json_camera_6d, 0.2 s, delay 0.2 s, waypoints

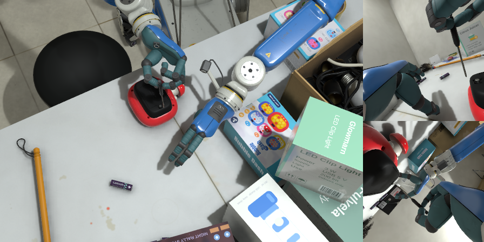R -43 -69 1300, -19 90 -40, 98 19 -6, 0, tips 19 34 107, 19 52 108, 7 44 65. L -1 59 1352, -58 65 49, 24 -43 87, 85, tips 15 3 124, 21 -97 125, 4 -97 125. Base. Camera 1289, 6 -44 -90
{"right": {"position": [-0.043, -0.069, 1.300], "rotation": [-0.019, 0.404, 0.914, 0.981, 0.185, -0.062], "gripper": 0.000, "thumb": [0.019, 0.034, 0.107], "index": [0.019, 0.052, 0.108], "middle": [0.007, 0.044, 0.065]}, "left": {"position": [-0.001, 0.059, 1.352], "rotation": [-0.779, -0.620, -0.092, 0.244, -0.435, 0.867], "gripper": 0.085, "thumb": [0.015, 0.003, 0.124], "index": [0.021, -0.097, 0.125], "middle": [0.004, -0.097, 0.125]}, "base": [0.000, 0.000, 0.000]}

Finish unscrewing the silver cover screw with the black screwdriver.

{"right": {"position": [-0.044, -0.069, 1.299], "rotation": [-0.007, 0.404, 0.915, 0.965, 0.244, -0.100], "gripper": 0.000, "thumb": [0.019, 0.038, 0.106], "index": [0.020, 0.048, 0.104], "middle": [0.007, 0.044, 0.065]}, "left": {"position": [-0.002, 0.059, 1.352], "rotation": [-0.779, -0.621, -0.090, 0.245, -0.433, 0.867], "gripper": 0.085, "thumb": [0.015, 0.003, 0.124], "index": [0.021, -0.097, 0.125], "middle": [0.003, -0.097, 0.125]}, "base": [0.000, 0.000, 0.000]}
